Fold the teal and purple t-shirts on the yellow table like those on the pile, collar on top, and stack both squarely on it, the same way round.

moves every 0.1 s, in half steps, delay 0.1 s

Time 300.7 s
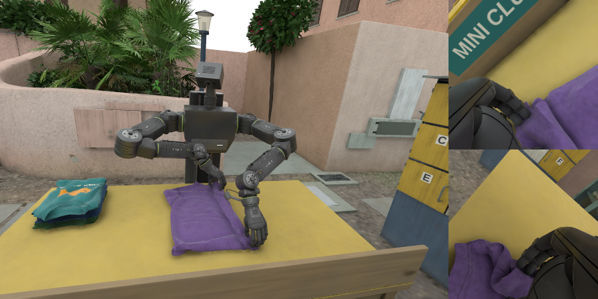C520 R502632486501600500600499495036t513515604i518564605m504563605r490564602l477565592e410573454 L535637403501600499468502595034t513484604i518437605m504438606r489437602l477435592e571565482

L495506509t500496500i500505500m500505500r500504500l500505500
L497506510t500496500i500505500m500505500r500504500l500505500
L497506510t500496500i500505500m500505500r500504500l500505500
L497508510t500496500i500506500m500505500r500504500l500505500
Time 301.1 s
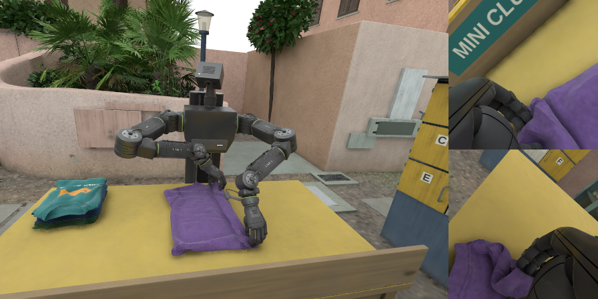C520 R502632486501600500600499495036t513515604i518564605m504563605r490564602l477565592e410573454 L535637403501600498468502595024t513480604i518443606m504444605r489443602l477442592e572565482

L495508509500500500500t500496500i500506500m500505500r500504500l500505500
L495506509t500496500i500506500m500505500r500504500l500505500
L494508511t500495500i500507500m500505500r500504500l500505500
L495508512t500495500i500507500m500505500r500504500l500505500
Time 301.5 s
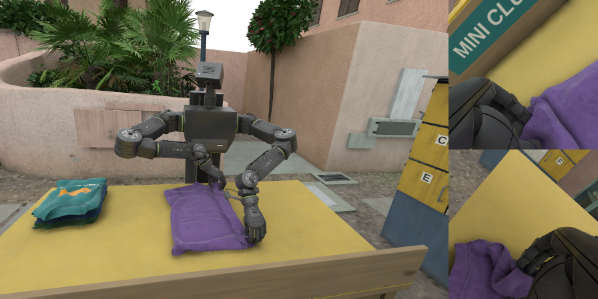C520 R502632486501600500600499495036t513515604i518564605m504563605r490564602l477565592e410573454 L535637404501600498468502595014t513476605i518449606m504451605r489448602l477449592e572565482

L495508512t500494500i500508499m500506500r500504500l500505500
Lt500494499i500509498m500506499r500505500l500505500
L496508507t500493500i500504499m500506500r500505500l500505500
Lt499493499m500506499r500505500l500505500
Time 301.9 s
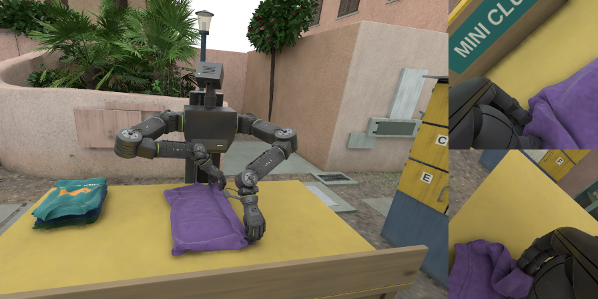C520 R502632486501600500600499495036t513515604i518564605m504563605r490564602l477565592e410573454 L535637405501600498468502595005t513473605i518454606m503455606r489453602l476454592e573565482

Lt499498499m500506499r500505500l501504500
L496508505t500488496i499508497m500504498r500506500
Lt502477491i498514495m501507496
Lt503468485i498519492m501508495l500501500
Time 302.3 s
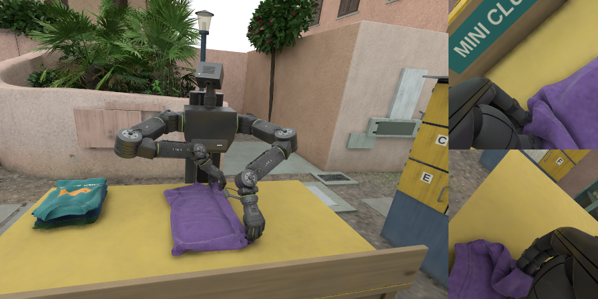C520 R502632486501600500600499495036t513515604i518564605m504563605r490564602l477565592e410573454 L535637405501600498468502595002t513471605i518456606m503459606r489460602l477459592e573565482

Lt503468484m501509495
Li499518491
Lt504468484
hold
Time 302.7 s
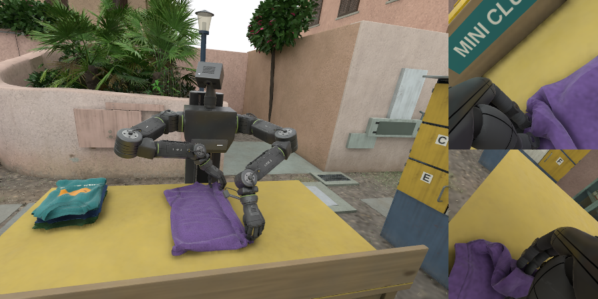C520 R502632486501600500600499495036t513515604i518564605m504563605r490564602l477565592e410573454 L535637405501600498468502595000t514470605i518457606m505458606r489462602l477460592e573565482

L497506503
hold
L500498503
L502492504
L506484505500502500500
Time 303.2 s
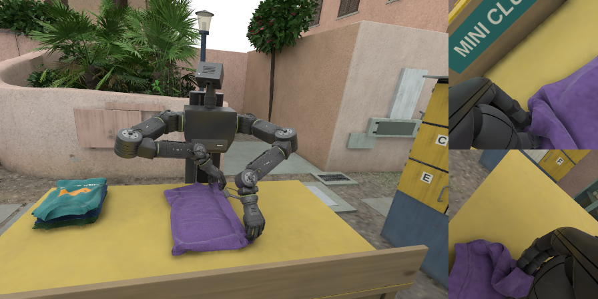C520 R502632486501600500600499495036t513515604i518564605m504563605r490564602l477565592e410573454 L535636405501600498468502595000t514470605i519457606m505458606r489462602l477460592e573565483

L513472506
R496502505 L519464508
L528458507
L529458509
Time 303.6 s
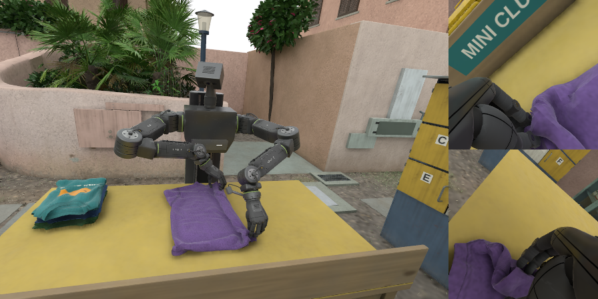C520 R502632486501600500600499495036t513515604i518564605m504563605r490564602l477565592e410573454 L538632406501600498469502595000t514470605i519457606m505458606r489462602l477460592e576562485

L526458506502504501500
L516462506502506501500
L502466504500508500500
L495472503500508500500
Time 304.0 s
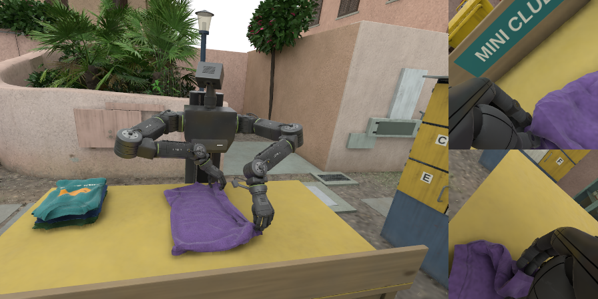C520 R502632486501600500600499495036t513515604i518564605m504563605r490564602l477565592e410573454 L541625407500600499471501596000t514470605i519457606m505458606r489462602l477460592e580559487

hold
L493492502
L496498502501502498500
hold
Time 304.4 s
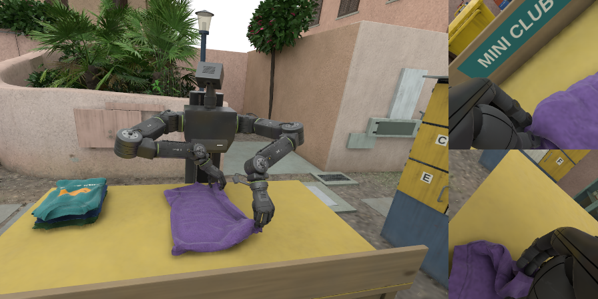C520 R502632486501600500600499495036t513515604i518564605m504563605r490564602l477565592e410573454 L541623406500600498473502596000t514470605i519457606m505458606r489462602l477460592e580558487

hold
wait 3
R496504502 L487500503500502500500e494506495
R492504501 L476498501499506502500e491506492
R487504500501498498500 L466498498499508502500e486504491
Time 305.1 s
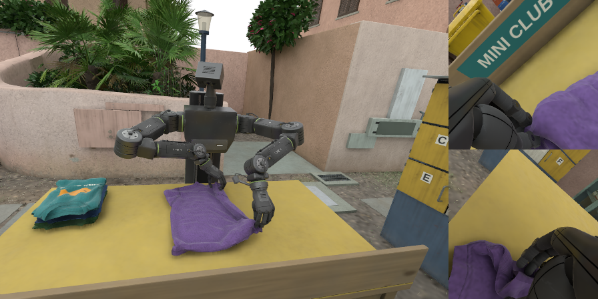C520 R502632486501600500600499495036t513515604i518564605m504563605r490564602l477565592e410573454 L540623406501600499474501597000t514470605i519457606m505458606r489462602l477460592e579558487

R483504499500498497500 L459498497499508502500
R475504495 L454502496500506500500
R467504493 L450506495
R460504492 L447512495
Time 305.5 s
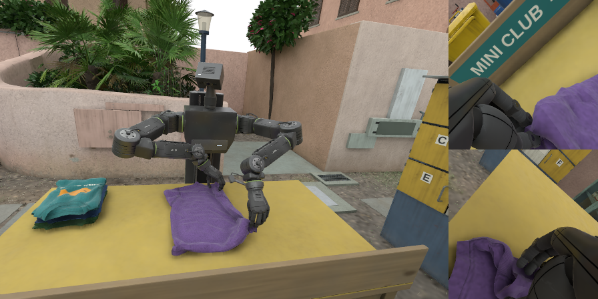C520 R499633485502600500600498496036t513515604i518564605m504563605r490564602l477565592e405573455 L534623405500600498478502597000t514470605i519457606m505458606r489462602l477460592e575558485

R452504492 L447518495
R451504490 L450524495
R451504490 L455530494
R451504490 L460534495
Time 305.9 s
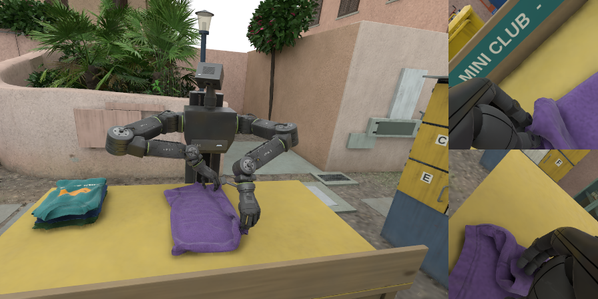C520 R493633483503600500600497496036t513515604i518564605m504563605r490564602l477565592e397572459 L527625404500600499478501598000t514470605i519457606m505458606r489462602l477460592e570560481

R454504490 L464534496
R458502491 L471534497
R465502495e489480507 L477528499
R476502498 L486520501
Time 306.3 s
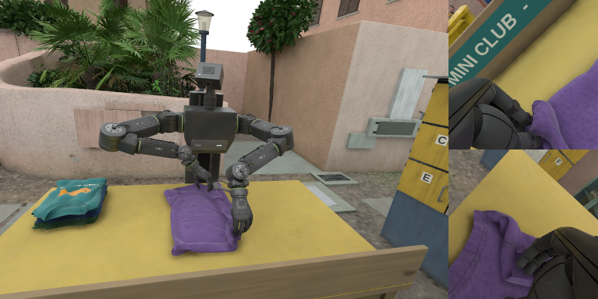C520 R487633481503600500600497496036t513515604i518564605m504563605r490564602l477565592e390570463 L522630403500600499478501598000t514470605i519457606m505458606r489462602l477460592e566563479

L490512502
hold
hold
hold
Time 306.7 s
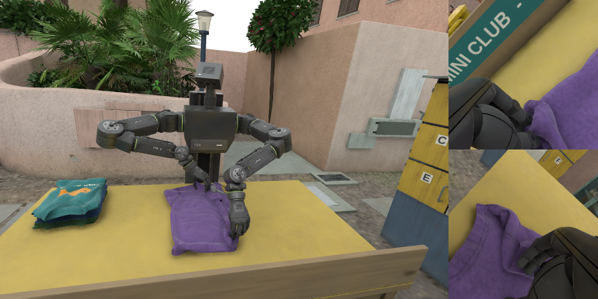C520 R484633480502600500600498496036t513515604i518564605m504563605r490564602l477565592e388569464 L520633403500600499478501598000t514470605i519457606m505458606r489462602l477460592e565564479

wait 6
L503492505
L509484505
L518476507498502499500
L522472508
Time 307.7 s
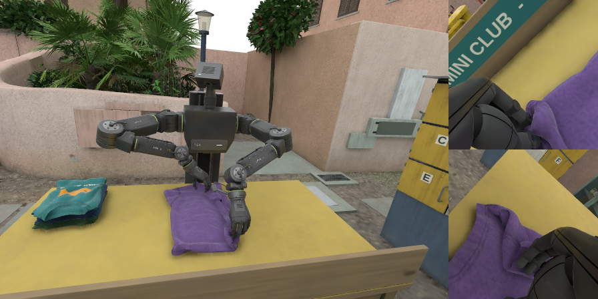C520 R484633480502600500600498496036t513515604i518564605m504563605r490564602l477565592e388569464 L521631403500600498478502598000t514470605i519457606m505458606r489462602l477460592e566564479

L529470509500500500500e528484516
L534472510500498500500
L541472510500496500500
L547476513500494500500
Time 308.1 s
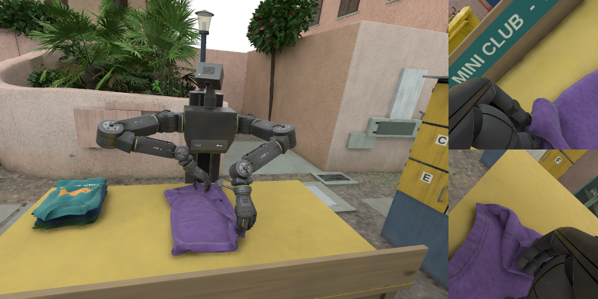C520 R484633480502600500600498495036t513515604i518564605m504563605r490564602l477565592e388569464 L527626404500600498478502598000t514470605i519457606m505458606r489462602l477460592e571560482

L554484513501494498500
L557494516501492498500
L554504513501492498500
L547514513500492500500
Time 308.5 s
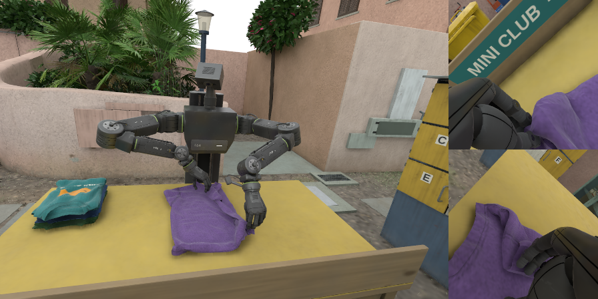C520 R484633480502600500600498495036t513515604i518564605m504563605r490564602l477565592e388569464 L535624405501600498475502597000t514470605i519457606m505458606r489462602l477460592e575558484

L525528508500492500500
L505538504500490500500
L486540501501490498500e478530482
L473534498501490498500e471526479
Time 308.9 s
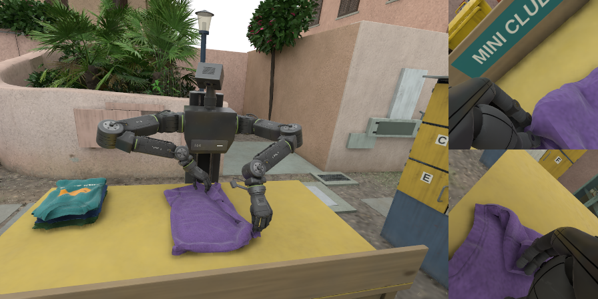C520 R484633480502600500600498495036t513515604i518564605m504563605r490564602l477565592e388569464 L539628406500600498470502595000t514470605i519457606m505458606r489462602l477460592e578560486

L467526499500492500500e470520480
L466518498500494500500
hold
L483504499
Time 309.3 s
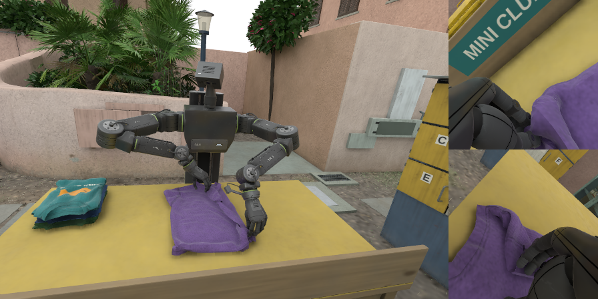C520 R484633481502600500600498496036t513515604i518564605m504563605r490564602l477565592e388569464 L535632405501600498466502594000t514470605i519457606m505458606r489462602l477460592e574562483

hold
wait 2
L499502502i497517492
L500504497500498500500t501480491i498508496m499502497r499492502l497494501
L501504496t499503499i499488501m498484501r498482502l497480502
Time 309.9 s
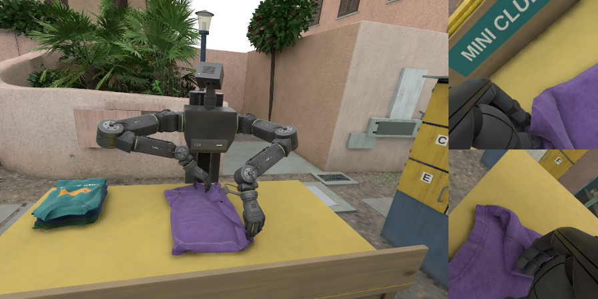C520 R484633480502600500600498496036t513515604i518564605m504563605r490564602l477565592e388569464 L534632405501600498466502594000t514470605i518457606m505458606r489461602l477460592e572563482

L502504491t499519500i500475500m498475500r500474501l499473501
L502502491t499524500i499478499m499478499r500479500l502475499
L505500491i500482498m500485498r502488498
L505496497t500509500i500492499m500493499r501492498l502493498
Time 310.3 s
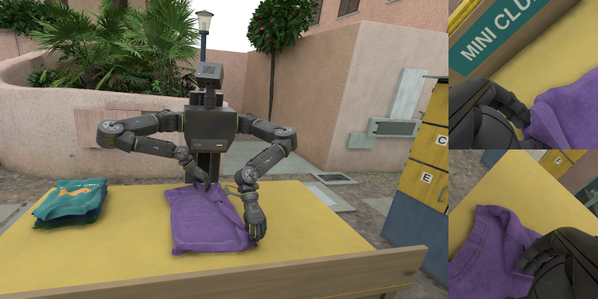C520 R484633480502600500600498496036t513515604i518564605m504563605r490564602l477565592e388569464 L535633403501600499465502594033t513483605i518437606m503437606r488438604l475435593e572563482

L507492501i500497500m500497500
L508488506
L508486509
L508488512
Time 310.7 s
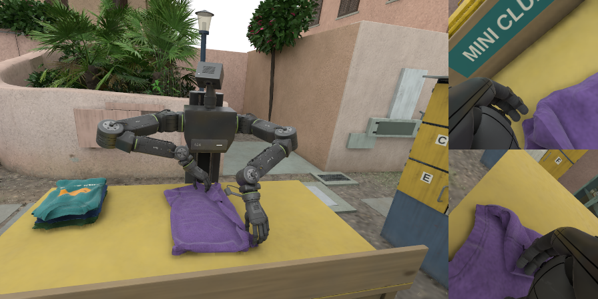C520 R484633480502600500600498496036t513515604i518564605m504563605r490564602l477565592e388569464 L536632403501600498465502594049t513492605i518430605m503430605r489430602l477428592e573563483

L510492513500498500500
L510494513
L510496513500496500500
L509498515500496500500
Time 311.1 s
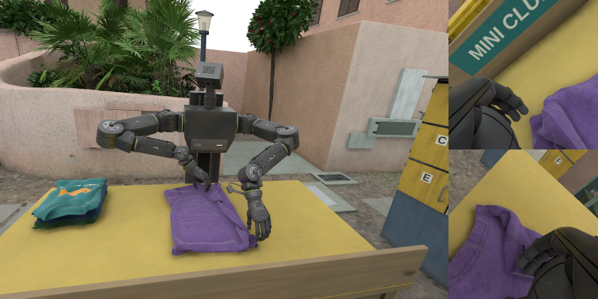C520 R484633480502600500600498496036t513515604i518564605m504563605r490564602l477565592e388569464 L538630404501600498464502593049t513492605i518430605m503430605r489430602l477428592e574562484

L509500515500496500500
L506500515500496500500
L504500514
hold
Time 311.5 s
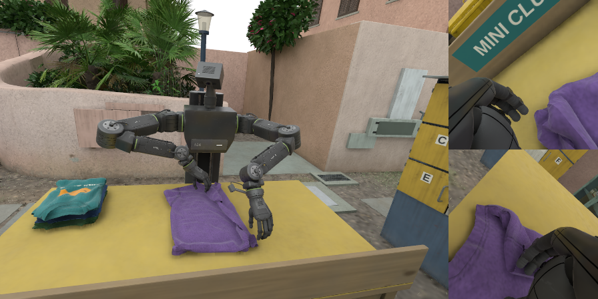C520 R484633480502600500600498496036t513515604i518564605m504563605r490564602l477565592e388569464 L540630406500600498462502593049t513492605i518430605m503430605r489430602l477428592e577562485

hold
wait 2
L499500504
L502502504503500500500
L503502505504502501500
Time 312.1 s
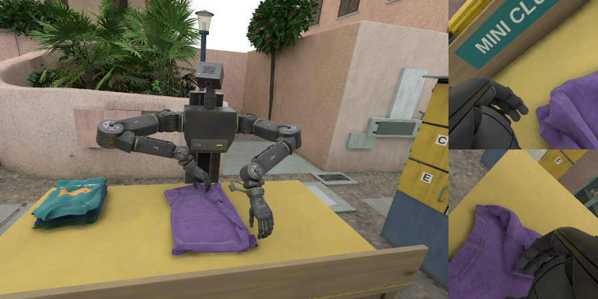C520 R484633480502600500600498496036t513515604i518564605m504563605r490564602l477565592e388569464 L540630407500600498462502592049t513492605i518430605m503430605r489430602l477428592e577562485

L505504507506502502500
L505504507506502502500
L505506507506502502500
L503508505509502502500
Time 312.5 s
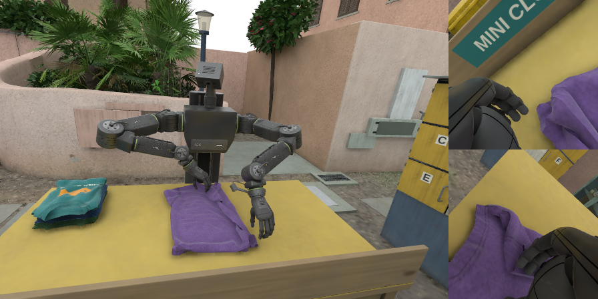C520 R484633480502600500600498496036t513515604i518564605m504563605r490564602l477565592e388569464 L542630407499600501463499593049t513492605i518430605m503430605r489430602l477428592e578562486

L502510504509502502500
L502512504509502502500
L499514504507504504500
L499518504507502504500
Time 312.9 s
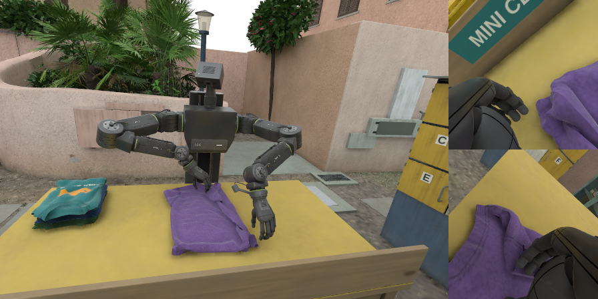C520 R484633480502600500600498496036t513515604i518564605m504563605r490564602l477565592e388569464 L542632408498600505464495593049t513492605i518430605m503430605r489430602l477428592e578562486

L497522503507502504500
L494524501509500502500
L490522500
L483514499504500501500e480512486
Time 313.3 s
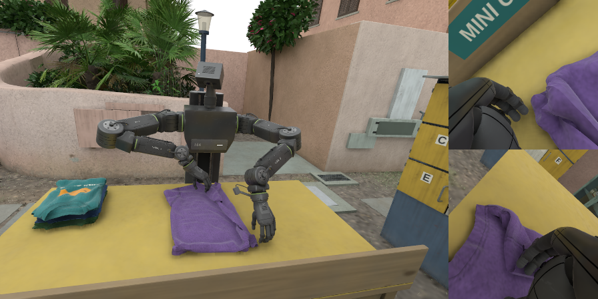C520 R484633480502600500600498496036t513515604i518564605m504563605r490564602l477565592e388569464 L542635408496600509465490593049t513492605i518430605m503430605r489430602l477428592e577564485

L474508500
L468498497
L468492497498500499500
L471488497494502498500
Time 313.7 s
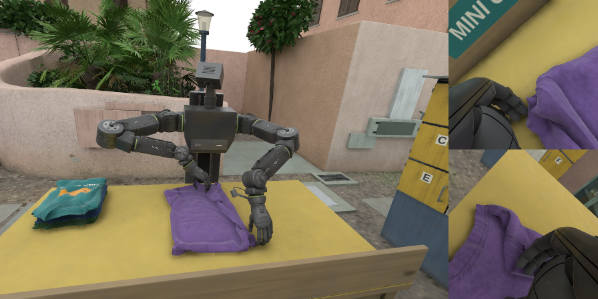C520 R484633480502600500600498496036t513515604i518564605m504563605r490564602l477565592e388569464 L539636407496599511465488593049t513492605i518430605m503430605r489430602l477428592e574564483

L474488500493502496500
L480490502490502497500
L482492503490502497500
L482496503490502497500
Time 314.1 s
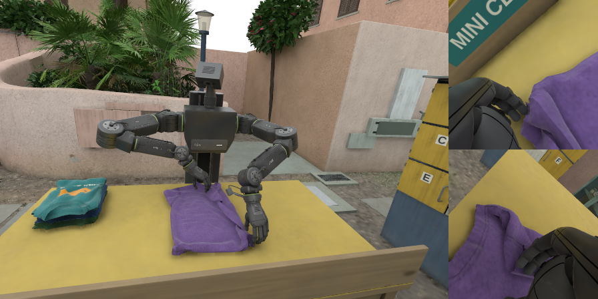C520 R484633480502600500600498496036t513515604i518564605m504563605r490564602l477565592e388569464 L536634406497600508466492594049t513492605i518430605m503430605r489430602l477428592e573563482

L480496502493502496500
L476498501494502498500
L473498498494504498500
L470500499494504498500
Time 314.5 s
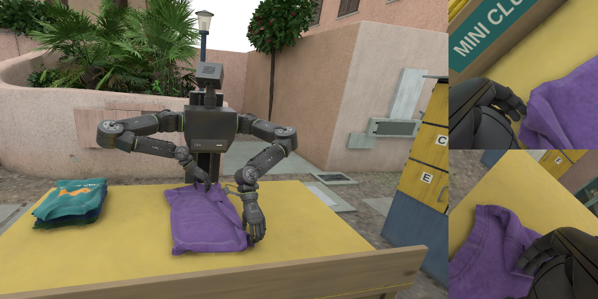C520 R484633480502600500600498496036t513515604i518564605m504563605r490564602l477565592e388569464 L533634406499600503467497594049t513492605i518430605m503430605r489430602l477428592e572563482

L470500499
L470500499496502499500
L473500498
L473500498497502497500
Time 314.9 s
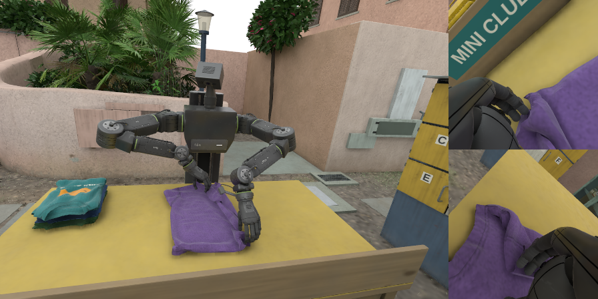C520 R484633480502600500600498496036t513515604i518564605m504563605r490564602l477565592e388569464 L529633405500600501468499595049t513492605i518430605m503430605r489430602l477428592e569564481

L476500498498502499500
L477502499498502499500
L477502499
L480502499
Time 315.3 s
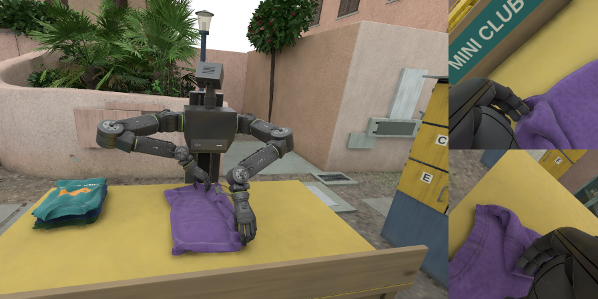C520 R484633480502600500600498496036t513515604i518564605m504563605r490564602l477565592e388569464 L525633404501600499469501595049t513492605i518430605m503430605r489430602l477428592e566564479

L483500499498502499500
L487500500
hold
L495502503
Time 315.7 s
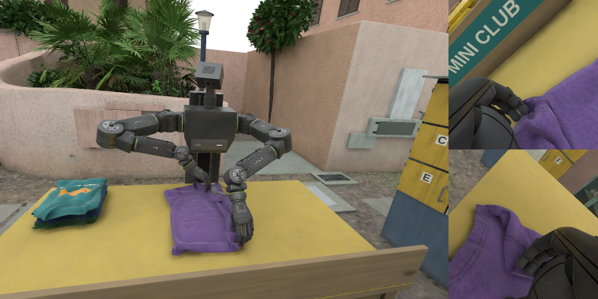C520 R484633480502600500600498496036t513515604i518564605m504563605r490564602l477565592e388569464 L523633403501600499470502595049t513492605i518430605m503430605r489430602l477428592e565565479

hold
hold
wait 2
L506494505499500502500t500495500i500505500m500505500r500505500l500506500e509502502
L514488509e518498507
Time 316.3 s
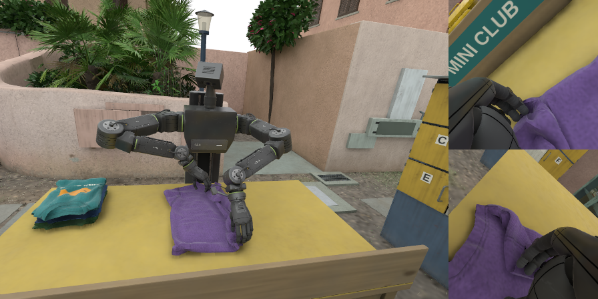C520 R484633480502600500600498496036t513515604i518564605m504563605r490564602l477565592e388569464 L523634404501600498470502595048t513491605i518431605m503431605r489431602l477429592e565565479

Re523494485 L521482509499502502500i500505500m500505500r500505500e524492512
L522480508500506500500t500499500i500501500m500501500r500503500l500502500
L521480507500510500500t501489498i500506499m500503499r500505500l500505500
L519480505500514500500t501478495i500512498m500506499r500505500
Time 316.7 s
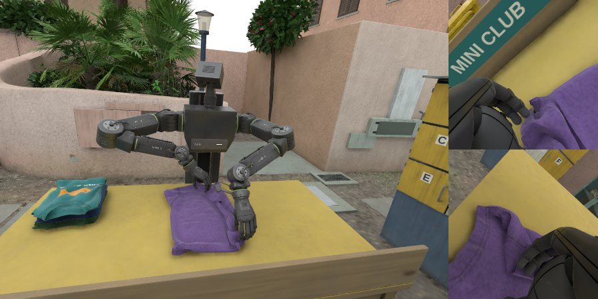C520 R484633481502600500600498496036t513515604i518564605m504563605r490564602l477565592e388568464 L526631404500600498472502596040t513487605i518435605m503435605r489436602l477434592e568562480

L519480505500518500500t502470490i500516496m500509498r500505500l500504500
L517480504500520500500t499506501i500496501m500499501r500498500l500497500
L517480504500520500500i500491502r500496500
L515482504500520500500
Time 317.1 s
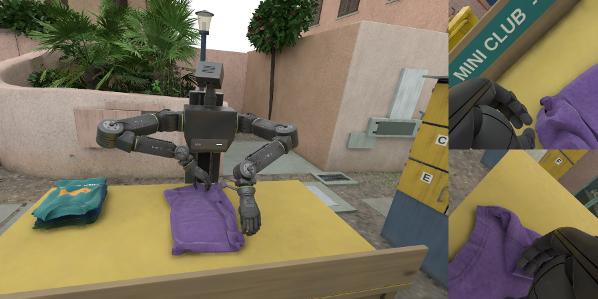C520 R484633481502600500600498496036t513515604i518564605m504563605r490564602l477565592e388568464 L530627404500600498482502598024t513476603i518441605m503438605r489438602l476436592e573560483

L515484504500522500500
L515486504500522500500
L515488504500522500500
L513488503500522500500
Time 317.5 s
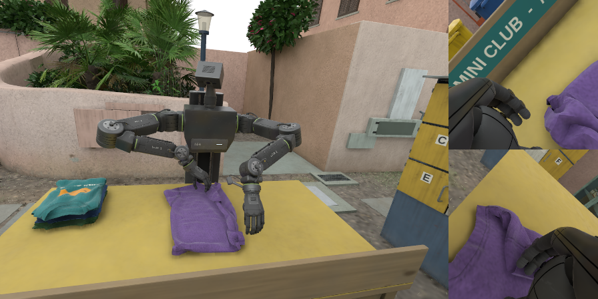C520 R484633481502600500600498496036t513515604i518564605m504563605r490564602l477565592e388568464 L532625405500600498493502600035t512484604i518437605m503437605r489436602l476435592e576559485

L512488502500520500500
L510490503500520500500
L509492505500518500500
L507494504500516500500
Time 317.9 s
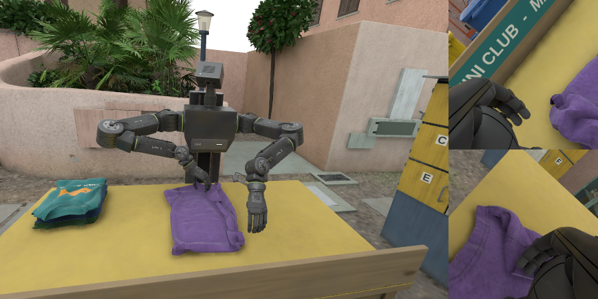C520 R484633481502600500600498496036t513515604i518564605m504563605r490564602l477565592e388568464 L535623405499600498505502600035t512484604i518437605m503437605r489436602l476435592e580558488

L505496504500514500500
L505498504500512500500
hold
hold
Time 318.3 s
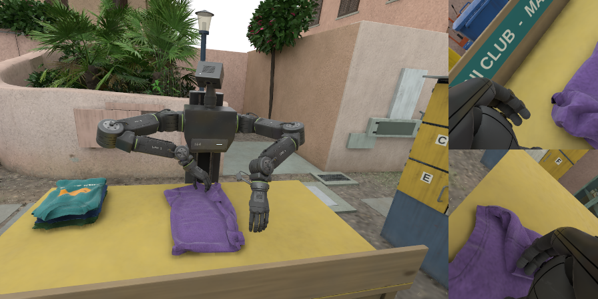C520 R484633481502600500600498496036t513515604i518564605m504563605r490564602l477565592e388568464 L536622405499600498511502599035t512484604i518437605m503437605r489436602l476435592e581558488

L496502505501502498500
hold
hold
L496500505
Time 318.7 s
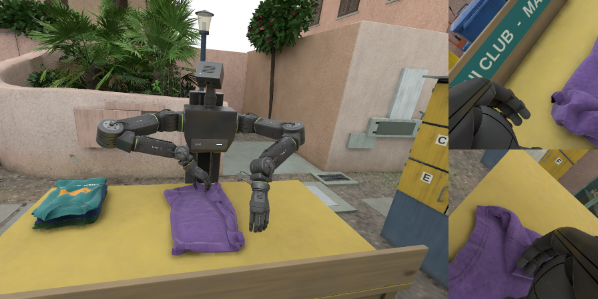C520 R484633481502600500600498496036t513515604i518564605m504563605r490564602l477565592e388568464 L536622405500600498513502599035t512484604i518437605m503437605r489436602l476435592e581558489

L496500505500502500500t500498500i500502500m500503500r500503500l500502500
L496500505500504500500t501492499i500504499m500502499
L496502505500508500500t500498500i500502500m500502500r500502500
L495502503500512500500t501492499i500504500m500502500
L495502503499516502500t500502500i500499500m500501500
